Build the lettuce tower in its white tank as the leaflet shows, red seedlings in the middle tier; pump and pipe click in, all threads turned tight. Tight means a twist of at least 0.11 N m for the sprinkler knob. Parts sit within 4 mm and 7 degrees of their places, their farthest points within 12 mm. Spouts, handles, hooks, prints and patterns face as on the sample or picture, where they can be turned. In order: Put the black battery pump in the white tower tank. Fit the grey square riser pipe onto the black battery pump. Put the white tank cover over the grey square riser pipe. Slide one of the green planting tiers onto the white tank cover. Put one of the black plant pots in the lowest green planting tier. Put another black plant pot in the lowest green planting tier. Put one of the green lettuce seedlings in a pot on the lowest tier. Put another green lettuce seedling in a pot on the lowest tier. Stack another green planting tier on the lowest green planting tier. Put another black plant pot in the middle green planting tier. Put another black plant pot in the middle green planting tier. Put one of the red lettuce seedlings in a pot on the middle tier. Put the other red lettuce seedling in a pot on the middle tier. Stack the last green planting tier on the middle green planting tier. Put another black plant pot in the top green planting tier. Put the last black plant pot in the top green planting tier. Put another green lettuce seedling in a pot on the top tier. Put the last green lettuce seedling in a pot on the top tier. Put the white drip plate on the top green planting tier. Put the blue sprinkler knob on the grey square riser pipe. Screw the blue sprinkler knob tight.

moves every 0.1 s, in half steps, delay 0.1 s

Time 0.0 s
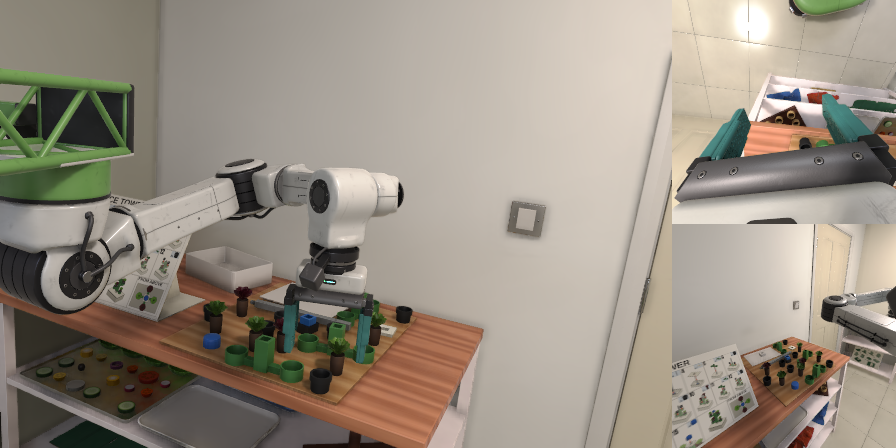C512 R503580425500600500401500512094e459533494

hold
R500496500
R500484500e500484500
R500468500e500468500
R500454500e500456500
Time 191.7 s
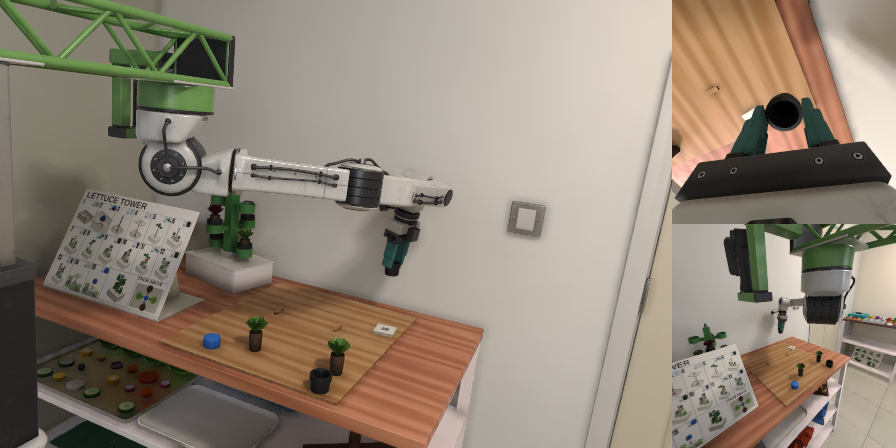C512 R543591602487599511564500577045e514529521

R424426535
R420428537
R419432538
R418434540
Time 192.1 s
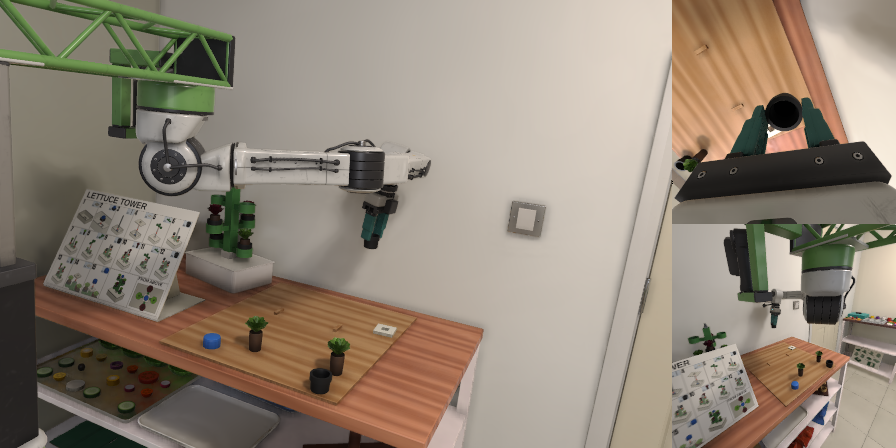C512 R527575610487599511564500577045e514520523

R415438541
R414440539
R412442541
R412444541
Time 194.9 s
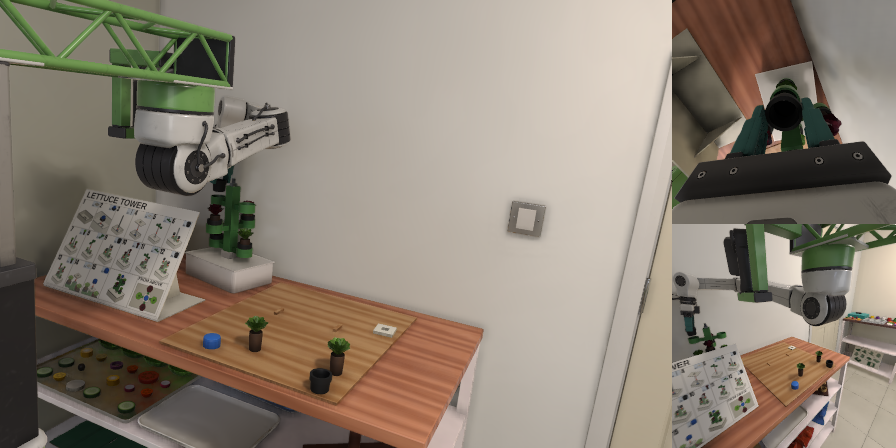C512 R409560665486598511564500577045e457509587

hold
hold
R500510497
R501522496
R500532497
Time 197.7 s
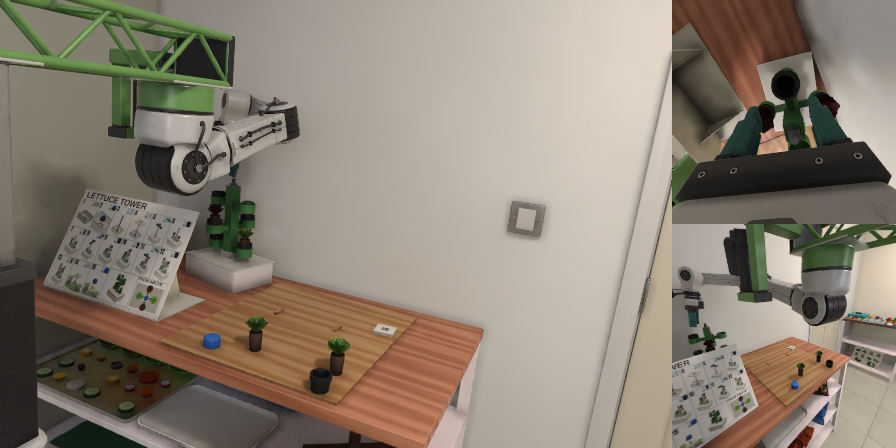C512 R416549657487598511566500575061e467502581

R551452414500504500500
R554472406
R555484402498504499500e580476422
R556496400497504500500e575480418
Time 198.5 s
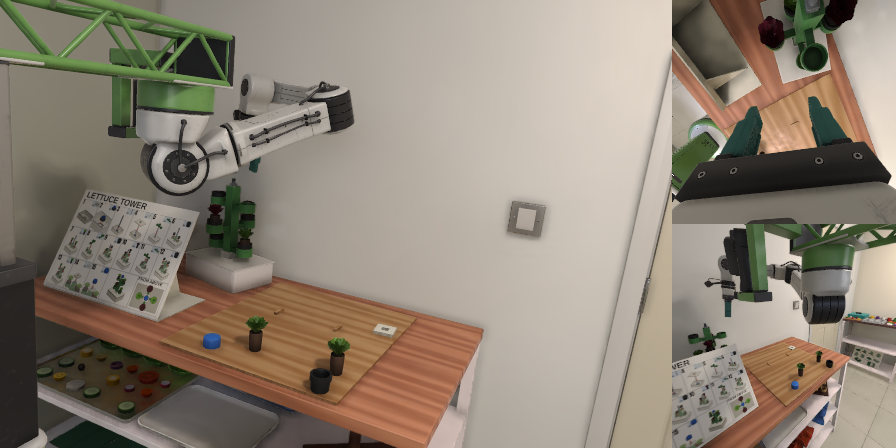C512 R438544616488598512570500572061e499494546

R552524402498504499500
R552528402499504502500
R554530403499504502500
R551532404499504502500
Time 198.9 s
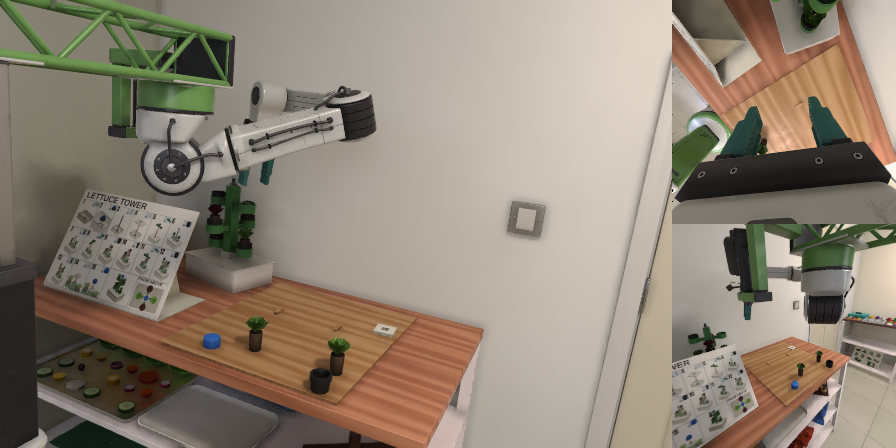C512 R450550596488598513572500570061e509497525

R550534405500504500500
R550538405498504499500
R550538405497504500500
R550540405497504500500
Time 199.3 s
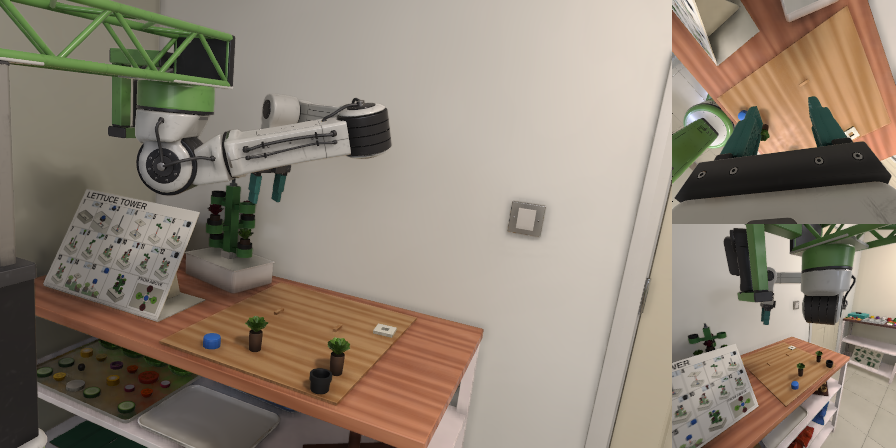C512 R459556578489599513574500568061e513502506

R550542405500504500500
R547544409500504500500
R547544409500504500500
R549546410498504499500
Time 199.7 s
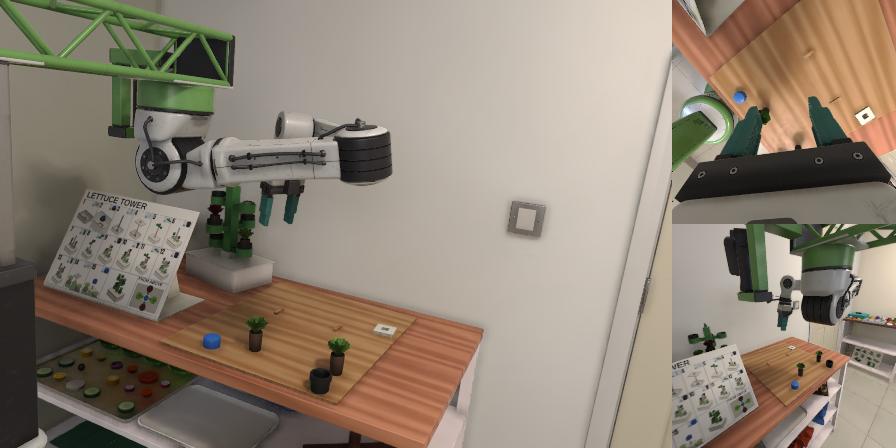C512 R469566558489598514576500565061e513511479

R547548409498504499500
R546550410498504499500
R545550412500504500500
R547552413500504500500
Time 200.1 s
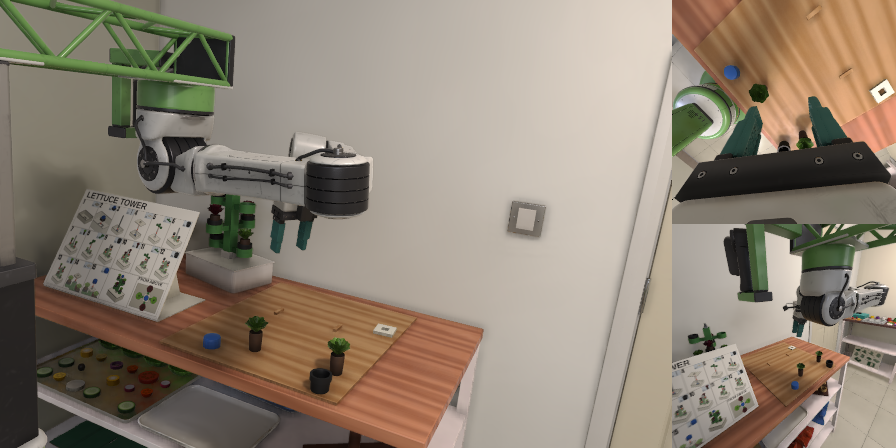C512 R481577537489598514578500563061e499525447

R547554413498504499500
R544556413498504499500
R544558413
R544560416500504500500
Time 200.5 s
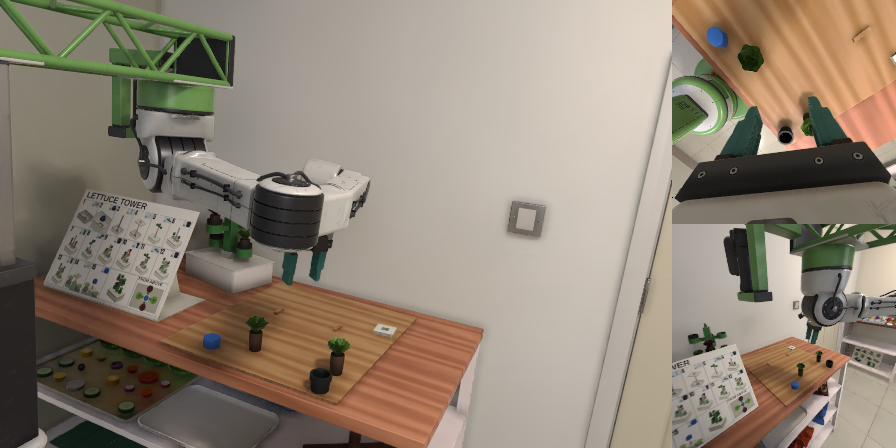C512 R490590518490598514579499561061e481533429

R543562418
R542566420498504499500
R540570423
R536572432500504500500
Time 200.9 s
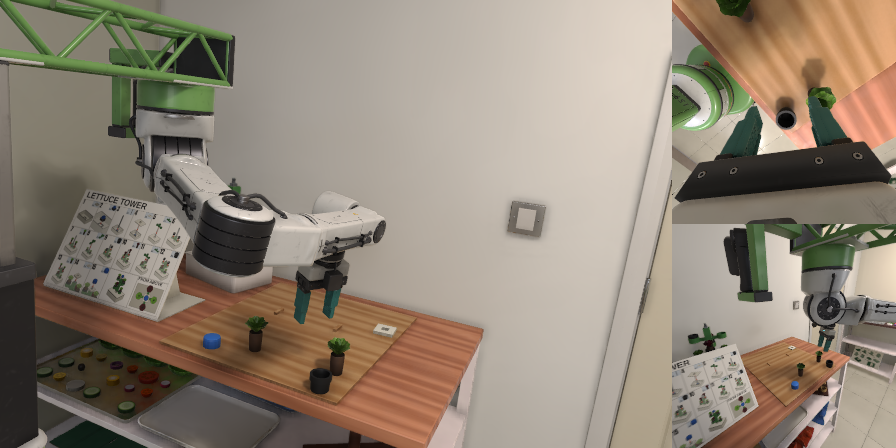C512 R499604501490598514581500559061e466540420

R530572443
R519558462
R508540481
R502520494
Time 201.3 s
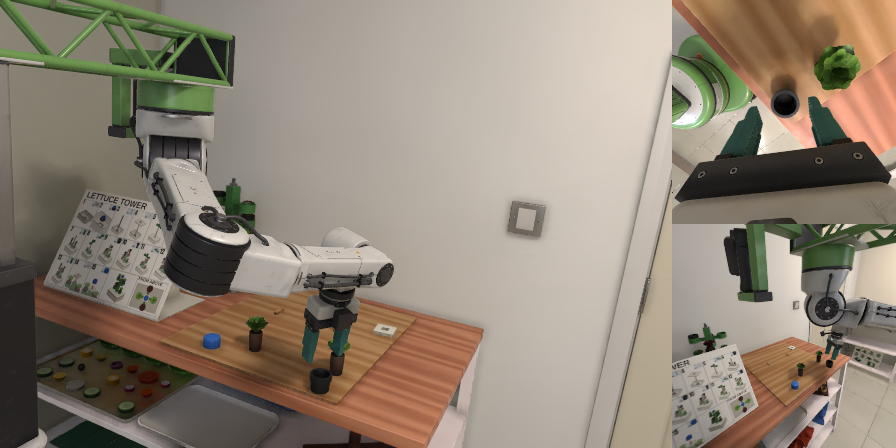C512 R503617492490598515582500558061e460545418

R501506498498500499500
hold
hold
R500510503
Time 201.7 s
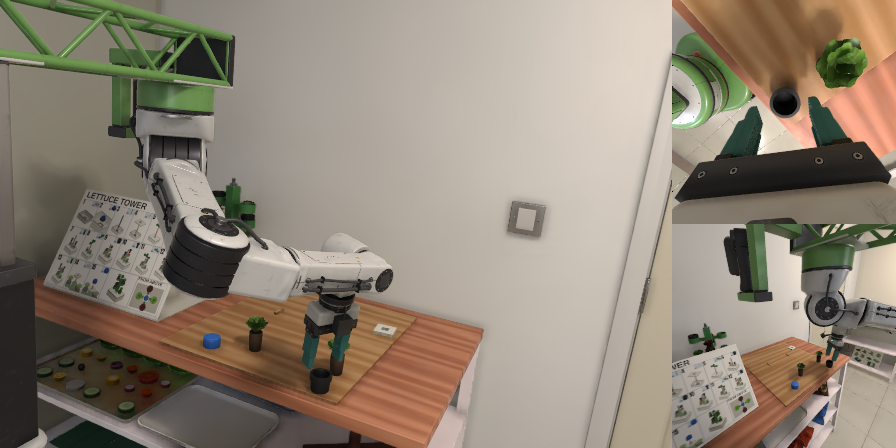C512 R504617492490599514582500558061e461545419

R500522503
R499532502e500524507
R499536502e498526506
R499530502e499518504
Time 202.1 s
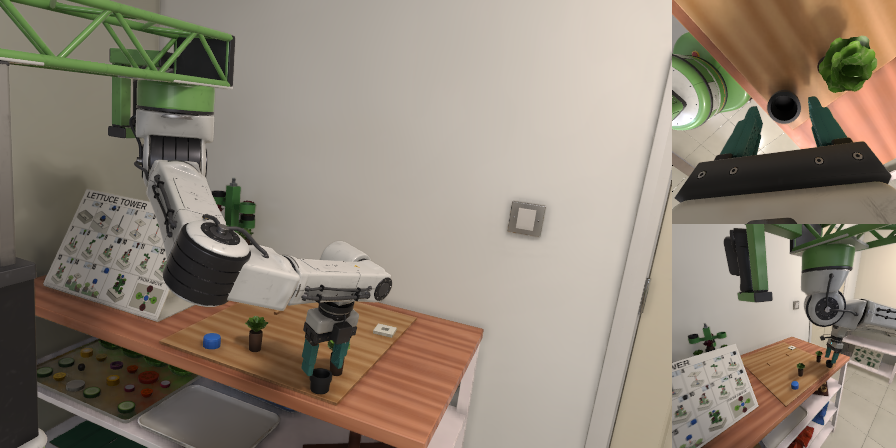C512 R504624492490598514582500558061e461549420

R500520500e499512504
R501510498500502500500
hold
hold
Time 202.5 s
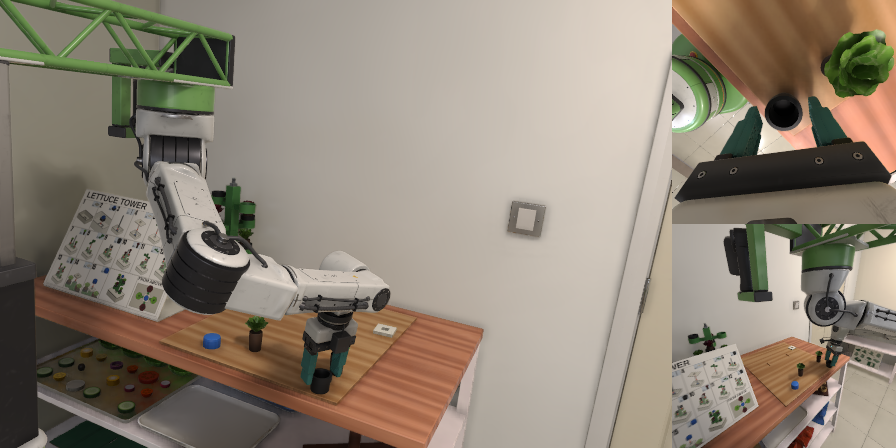C512 R504627492490598514582500557061e460551420

R499498502500500500481
hold
R500500500
hold
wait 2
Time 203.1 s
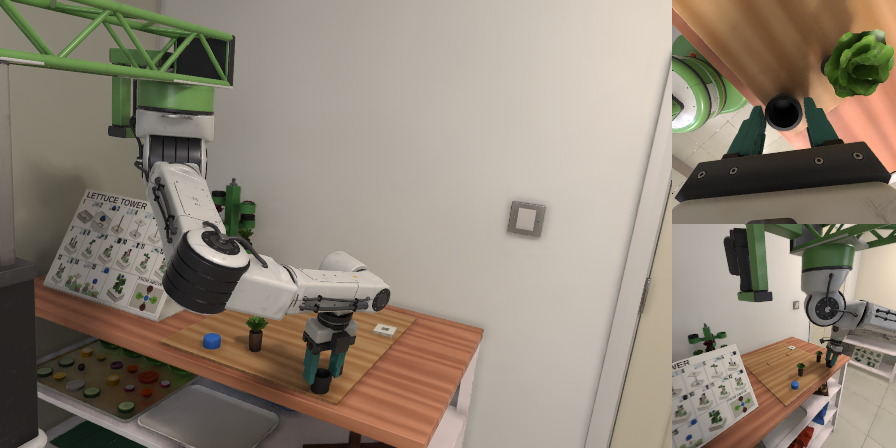C512 R504627492490598514582500557044e460551420

hold
hold
R500484500
R499464502
R495440507
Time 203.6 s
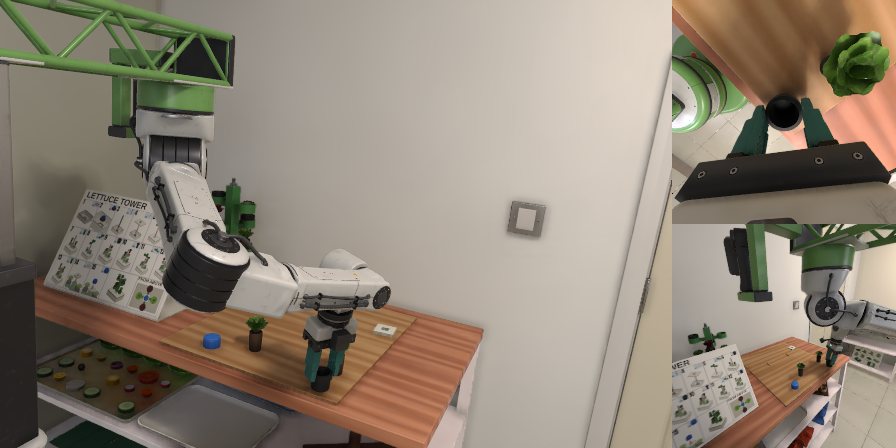C512 R504624493490598514582500557044e460550420

R492422519
R481414541e527462504
R472416564e543470516
R466424576
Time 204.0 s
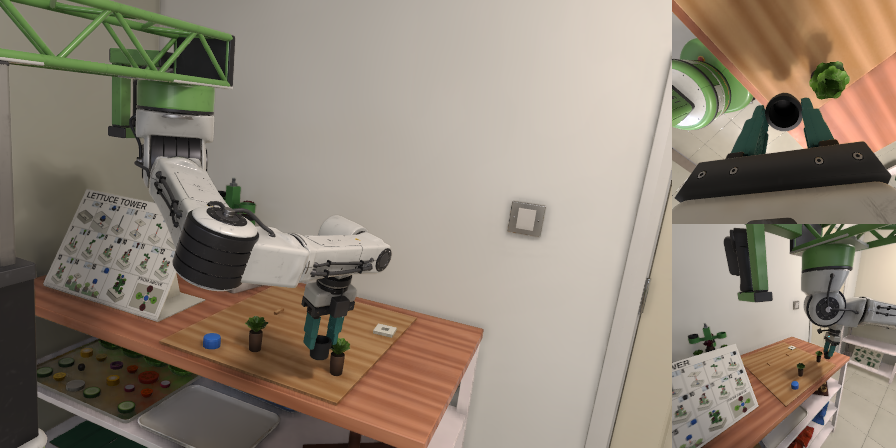C512 R501608499490599514582500557044e463542419

R464428582
R462434586
R461436587
R459440589
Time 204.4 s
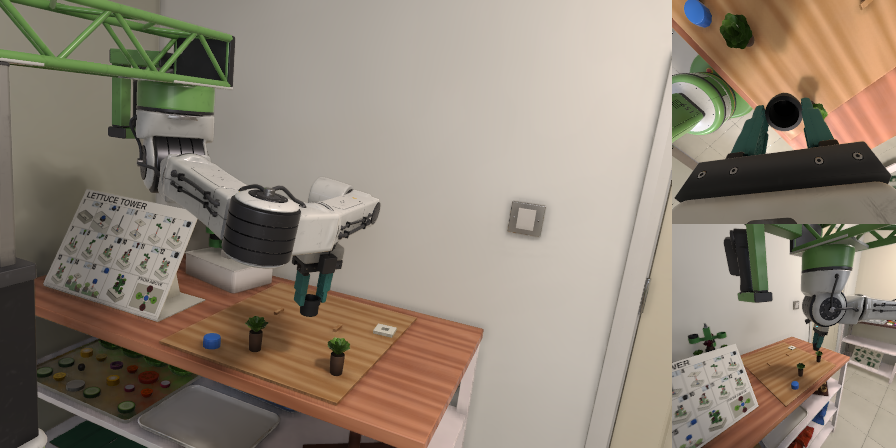C512 R492591519490599514582500557044e482534430

R460442592
R459444593
R459444593
R459446593
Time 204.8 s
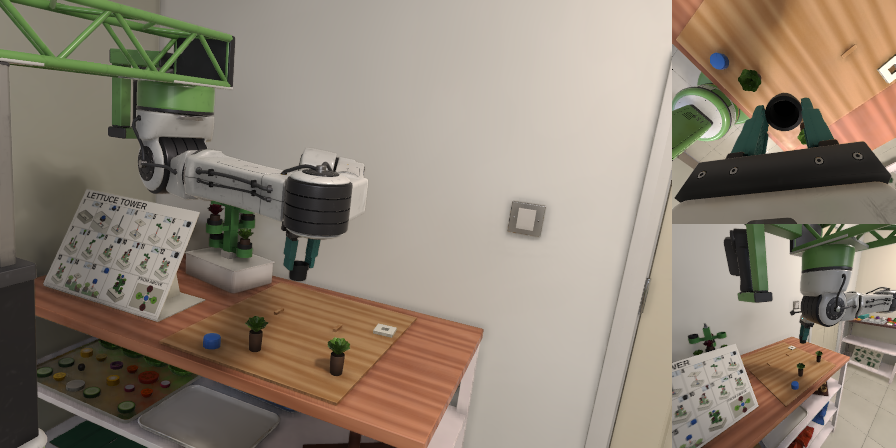C512 R483579538490599514582500557044e500526449

R459448593
R458452595
R456452597
R456454597
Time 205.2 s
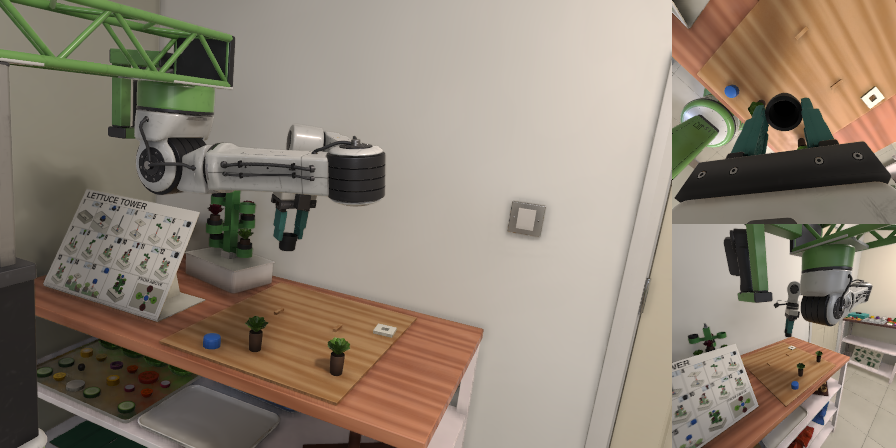C512 R474569559490599514582500557044e512516475

R458454598
R458456598
R458458598
R455462598
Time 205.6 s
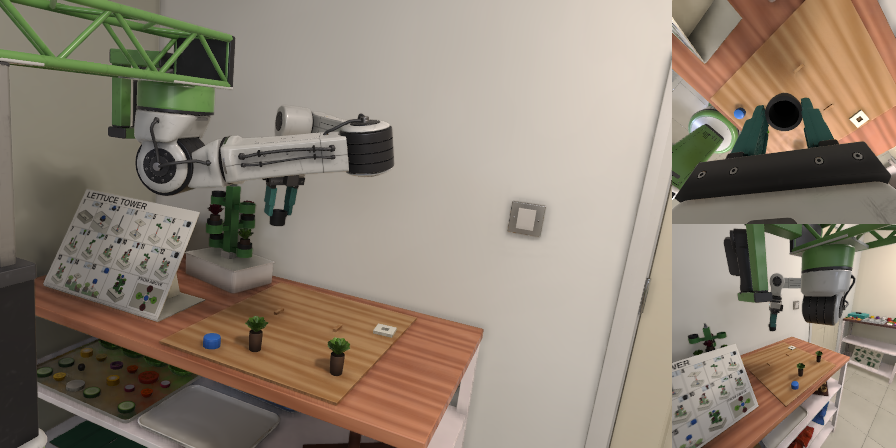C512 R466560577490599514582500557044e515509495

R455464598
R454466600
R456466601
R456470601
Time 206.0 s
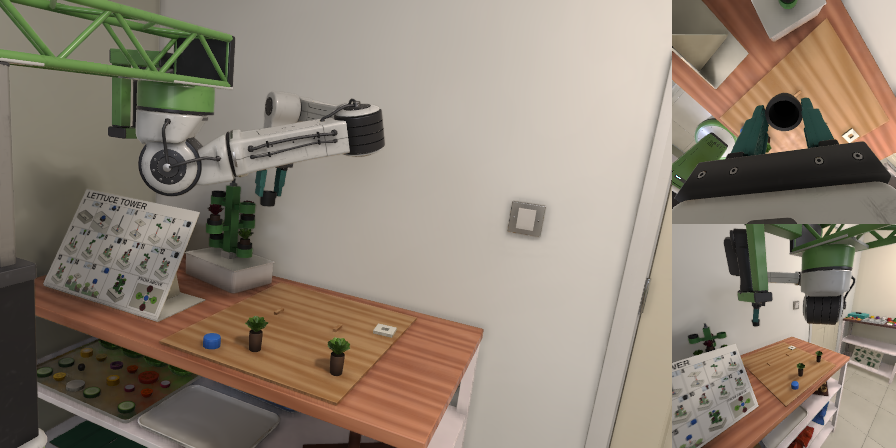C512 R455552601490599514582500557044e510501527

R455476603
R455482603
R455486603
R455498603
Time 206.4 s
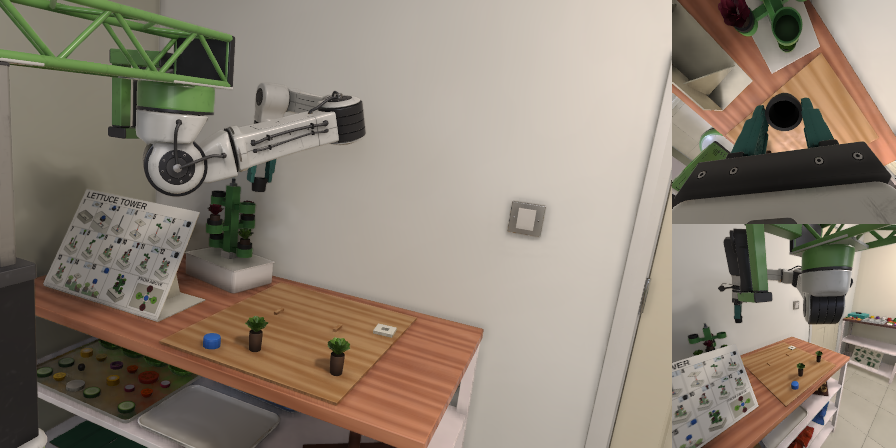C512 R445547623490599514582500557044e499498548

R456512601
R462536588
R472554568
R484556540
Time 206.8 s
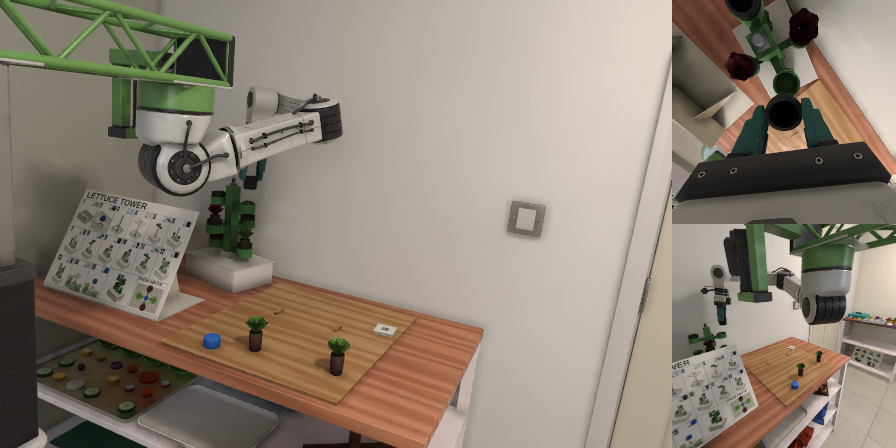C512 R437554642490599514582500557044e488503565

R496544517
R502524504
hold
hold
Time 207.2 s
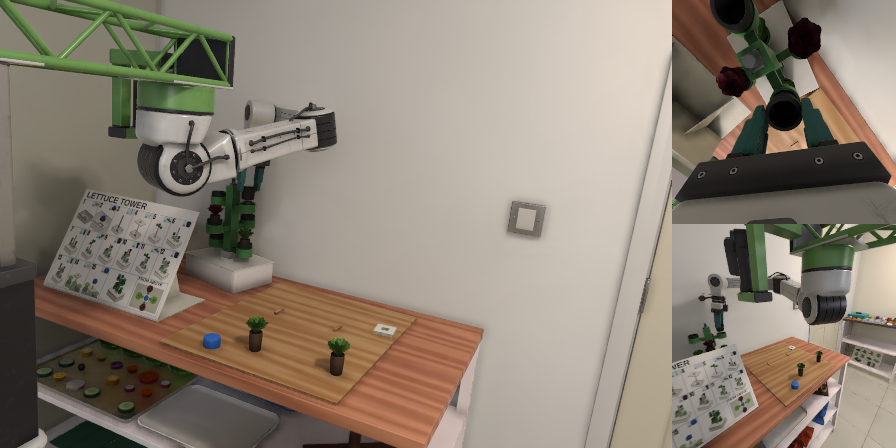C512 R436560644490599514582500557044e487506567

hold
hold
R500500500500498500500
R500506497
R500518497
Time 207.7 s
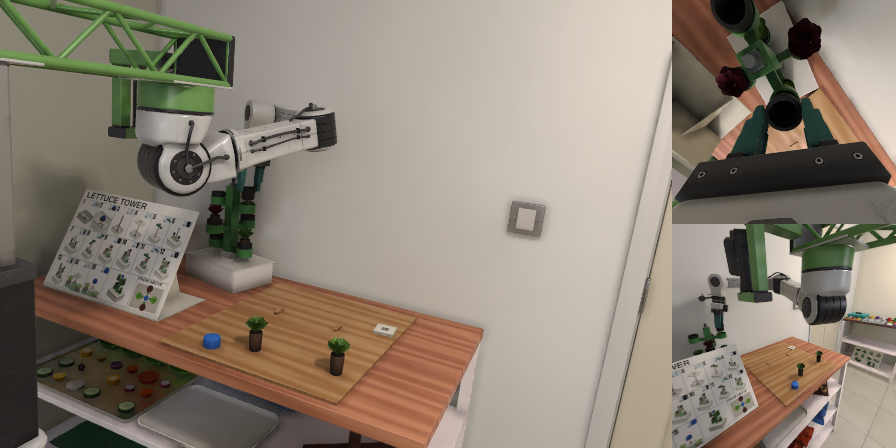C512 R436560644490599514582500558044e487506567

R501528498
R501534498
R500532497
R498524499
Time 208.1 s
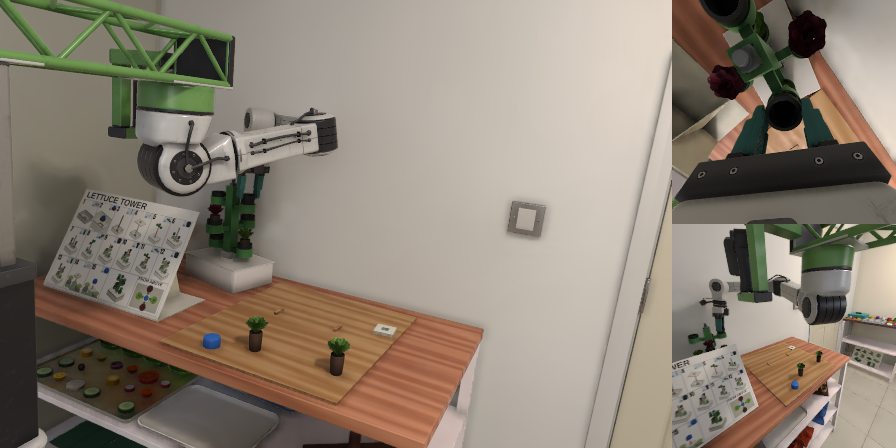C512 R436567644490599514581500558044e488510567

R500514500
R500506500
hold
hold
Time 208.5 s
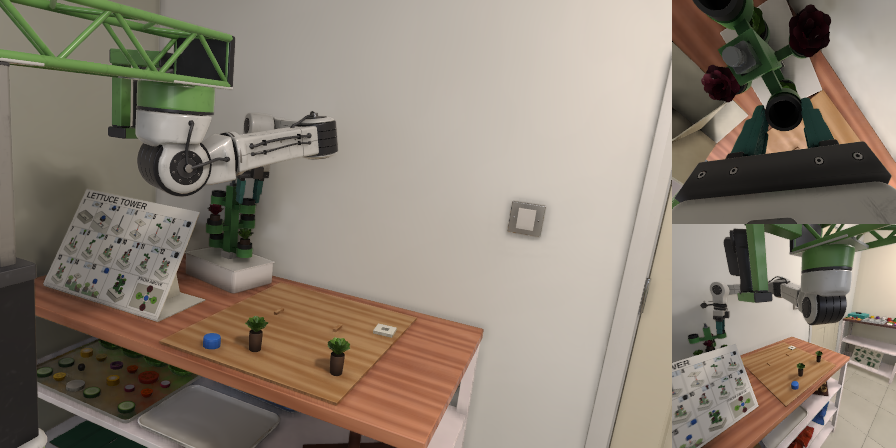C512 R436569644490599514581500558044e488511567

R500500500499500502512
hold
R500500500500500500500
hold
hold
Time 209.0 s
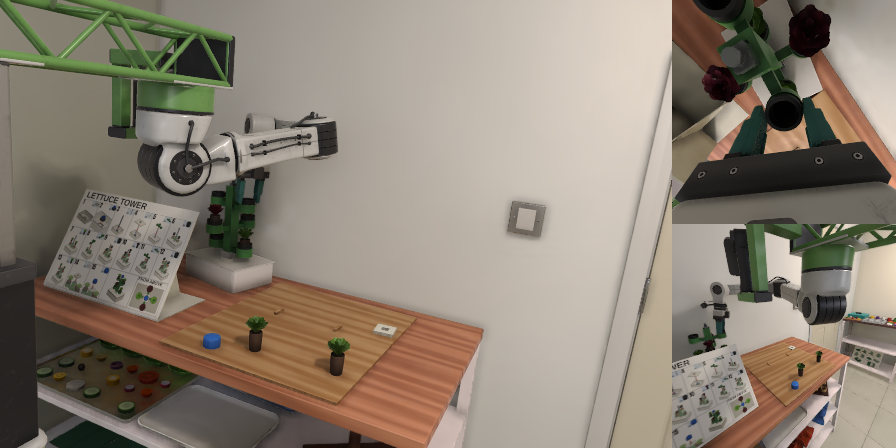C512 R436569644490598514582500558056e488511567

hold
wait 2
R502486497
R503470492500500500510
R508452481498500499500
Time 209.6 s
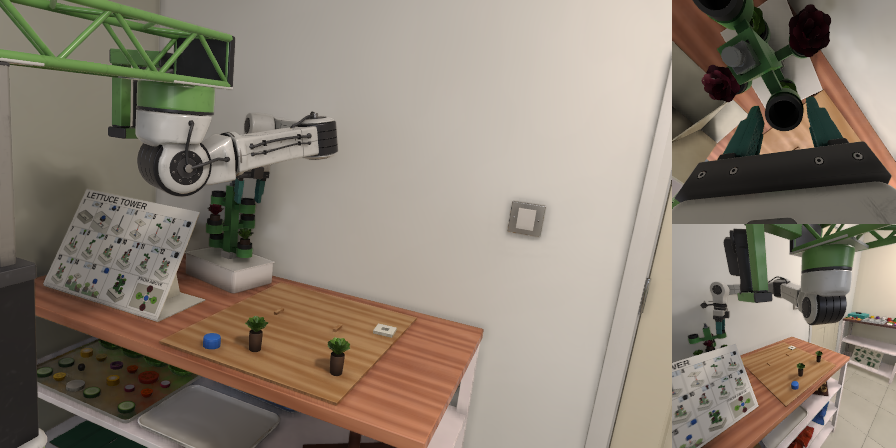C512 R436568644490599514581500558056e488511567

R513446465497500498500
R519456438495500497500
R522474413493500495500
R525492398493500495500
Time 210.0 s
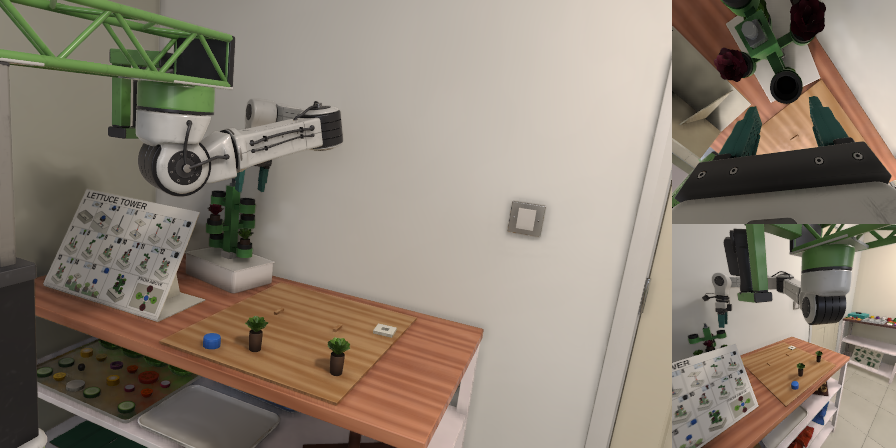C512 R440558634492599512582500558066e494503558

R526504394493500495500
R526514394492500497500
R526522394491500496500
R525528395492500494500
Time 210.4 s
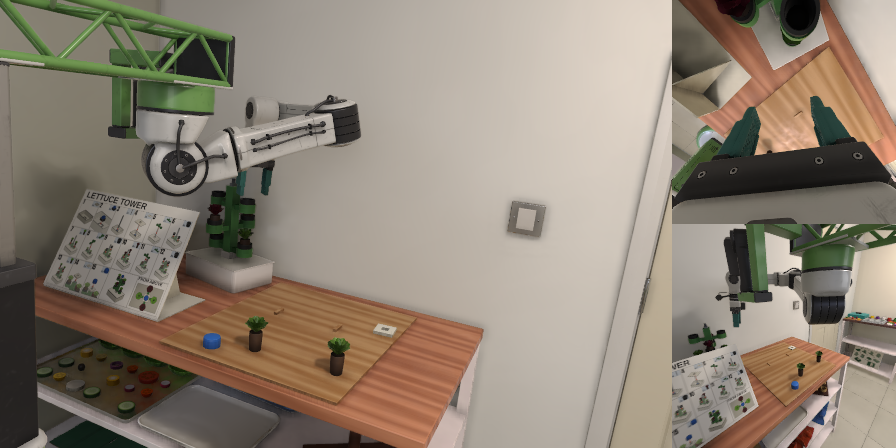C512 R445558614495600508581500558066e501501546

R524530397492500494500
R525532398491500496500
R525536398491500496500
R523538398492500494500
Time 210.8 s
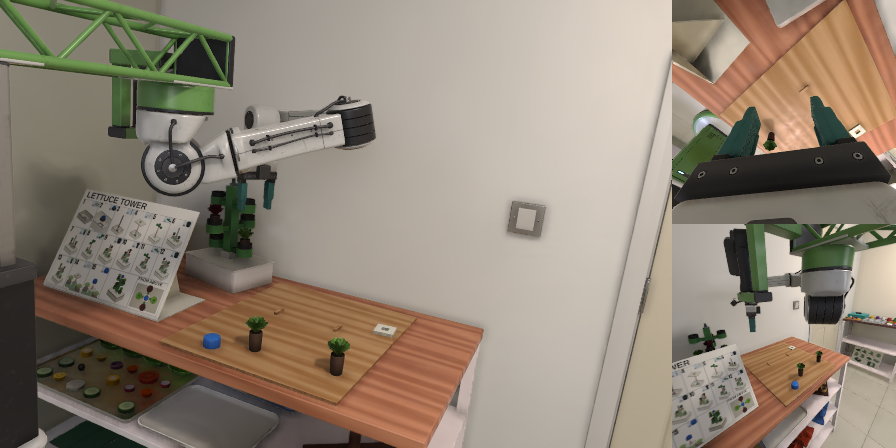C512 R451566590499600502582500558066e509501527

R521540400492500494500
R523542401493500495500
R524544404492500497500
R522548406491500496500
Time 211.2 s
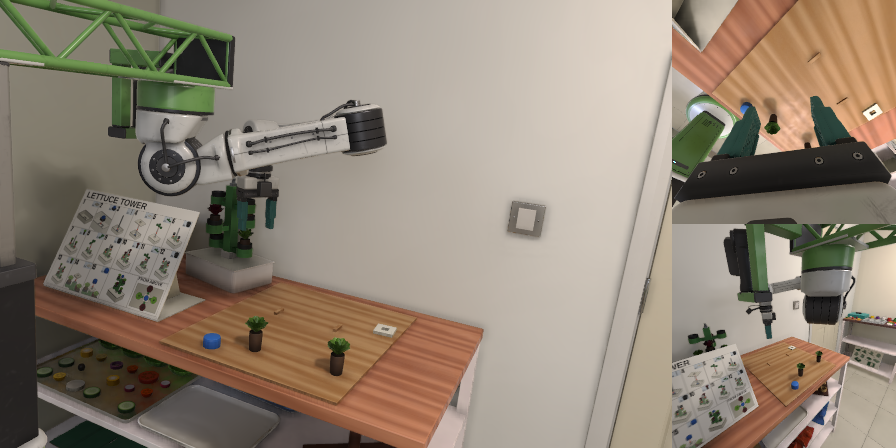C512 R456575568503600497582500558066e513503512

R521550407492500494500
R521554407492500494500
R522556410493500495500
R519562413493500495500
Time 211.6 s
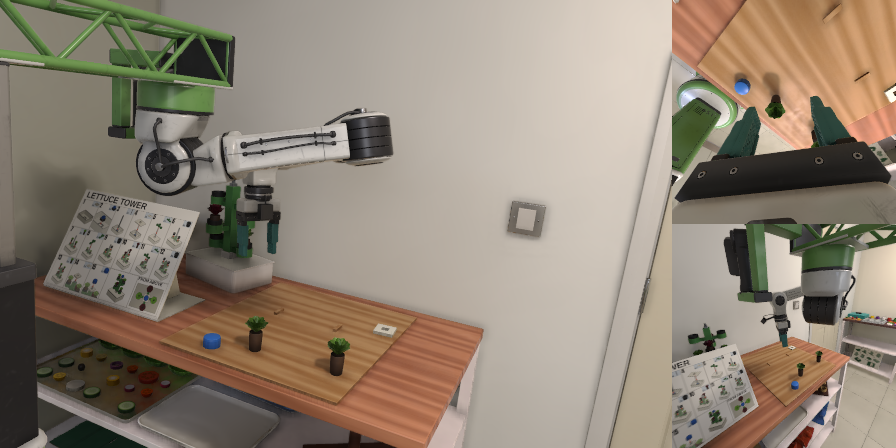C512 R460586548506599491582500558066e514508496

R518566419493500495500e501540437
R517570431493500495500
R512570445495500497500
R507556466497500498500
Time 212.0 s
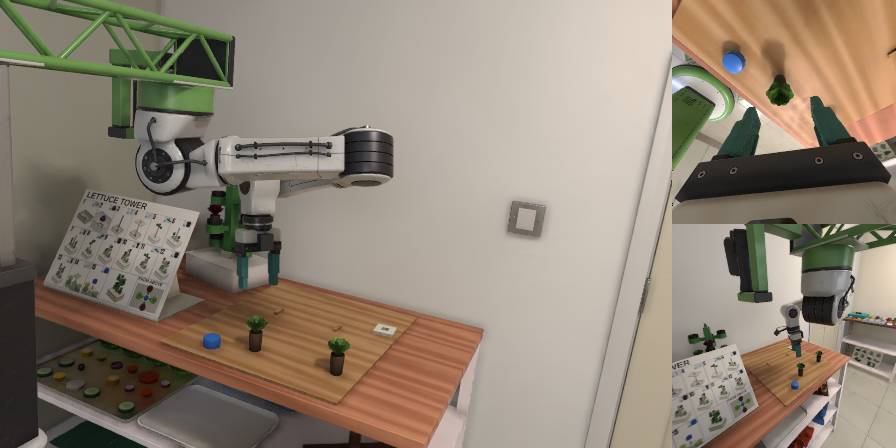C512 R464601532509599487582500558066e514517485

R503538485
R501518496
hold
R500500500
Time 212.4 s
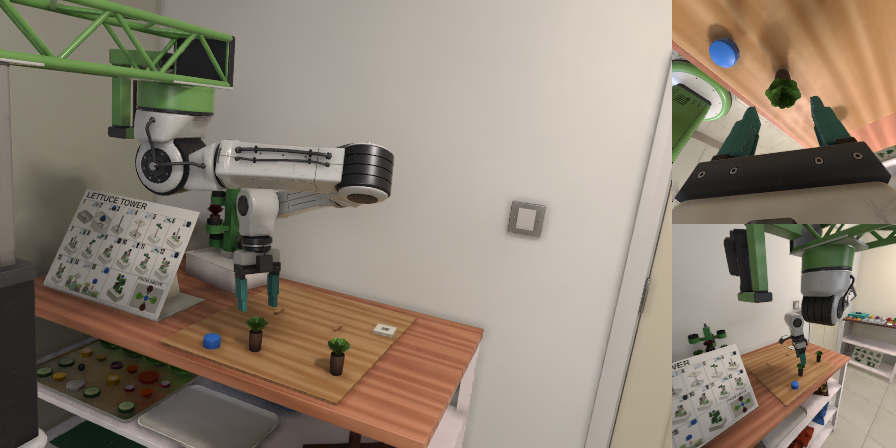C512 R465608529510599486582500558066e515520484

hold
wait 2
R500512500498500499497
R500528500
R500540500
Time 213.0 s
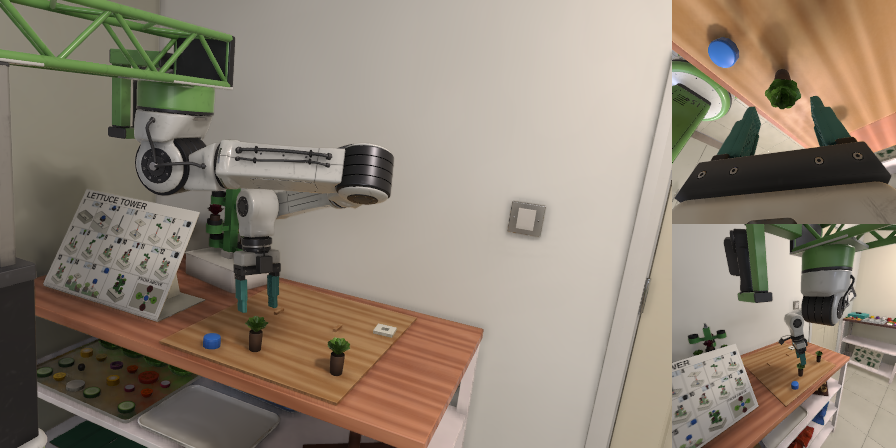C512 R465610529510598485582500558066e515523485

R500546500500500500497
R500538500
R500526500502500501497
R500512500
